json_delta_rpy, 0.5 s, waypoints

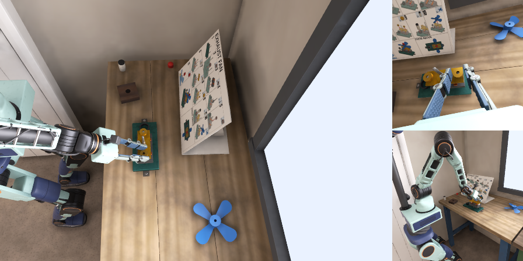R 497 -125 115, 71 10 -69, 13 -99 0, 34. Base. Camera 568 -545 1058, 12 46 -88, 99 -11 8

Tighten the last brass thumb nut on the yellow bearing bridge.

{"arm": {"position": {"x": 10.2, "y": 1.6, "z": 3.5}, "rotation": {"roll": -4.2, "pitch": 29.3, "yaw": -1.3}, "grip": 0.24}, "base": {"forward": 0.0, "left": -0.2, "turn_left": 0.0}}
